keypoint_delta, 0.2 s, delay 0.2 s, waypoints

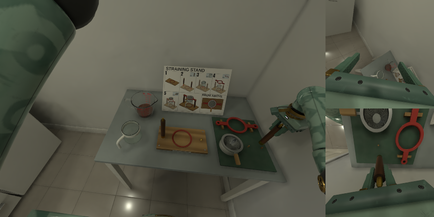R 528 517 338, 0 100 0, -14 0 99, 24. L -427 111 230, -21 67 71, 73 -37 57, 110. Base. Head 6 47. Camera 684, 0 73 68, 100 0 0

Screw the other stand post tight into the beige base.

R458493528504499525496499473 L499501501501499500501499500 B500500500
